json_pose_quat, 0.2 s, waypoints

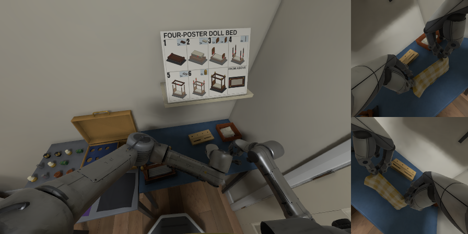R 466 -383 105, -2 7 -100, 96 29 0, 0, tips 19 50 132, 26 60 135, 7 57 134, -11 46 60. L 450 -249 105, -1 -7 -100, -100 6 0, 0, tips 19 -51 131, 26 -63 136, 6 -58 134, -11 -47 60. Base. Head -4 45. Camera 135 -9 785, 70 -5 -71, -7 -100 0
{"right": {"position": [0.466, -0.383, 0.105], "rotation": [0.029, -0.595, -0.803, -0.019], "gripper": 0.000, "thumb": [0.019, 0.050, 0.132], "index": [0.026, 0.060, 0.135], "middle": [0.007, 0.057, 0.134], "ring": [-0.011, 0.046, 0.060]}, "left": {"position": [0.450, -0.249, 0.105], "rotation": [0.027, 0.686, -0.727, 0.023], "gripper": 0.000, "thumb": [0.019, -0.051, 0.131], "index": [0.026, -0.063, 0.136], "middle": [0.006, -0.058, 0.134], "ring": [-0.011, -0.047, 0.060]}, "base": [0.000, 0.000, 0.000], "head": [-0.069, 0.785]}

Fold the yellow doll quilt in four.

{"right": {"position": [0.468, -0.383, 0.099], "rotation": [0.034, -0.599, -0.800, -0.017], "thumb": [0.020, 0.065, 0.125], "index": [0.023, 0.048, 0.130], "middle": [0.006, 0.049, 0.130]}, "left": {"position": [0.452, -0.248, 0.099], "rotation": [0.030, 0.689, -0.723, 0.019], "thumb": [0.020, -0.063, 0.125], "index": [0.024, -0.050, 0.131], "middle": [0.006, -0.051, 0.130]}, "base": [0.000, 0.000, -0.001]}
